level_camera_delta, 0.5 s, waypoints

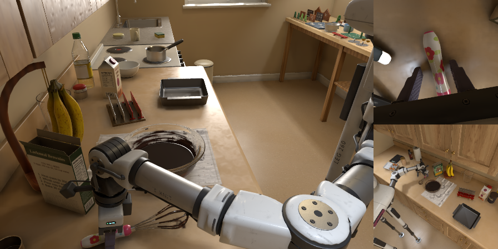R -184 541 407, -16 99 -4, -27 0 96, 50. Base. Camera 559, 0 51 86, 100 1 0

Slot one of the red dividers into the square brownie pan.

R515424493501514505472 B500500500
